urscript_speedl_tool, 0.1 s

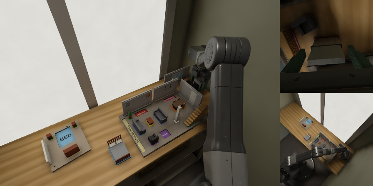R 353 639 724, 0 100 0, 39 0 -92, 90. Base. Camera 731, -1 70 71, 100 2 0

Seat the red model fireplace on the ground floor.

speedl(in_tool([0.007, 0.003, 0.007, 0.00, 0.00, 0.00]), a=5)
rq_move(45)
set_base([0.000, 0.000, 0.00])
